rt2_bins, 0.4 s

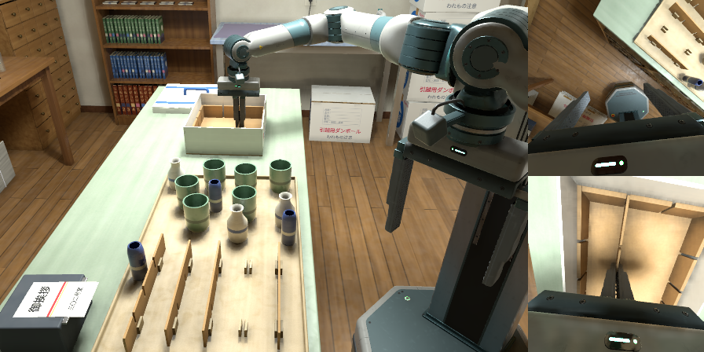R 206 -761 27, 0 0 -100, 70 -72 0, 3. L 550 67 257, 0 0 -100, 0 -100 0, 128. Base. Camera 1013 223 632, -58 -62 -53, -73 68 0

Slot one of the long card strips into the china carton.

0 128 128 128 129 128 128 255 128 128 128 128 128 128 0 128 128 128
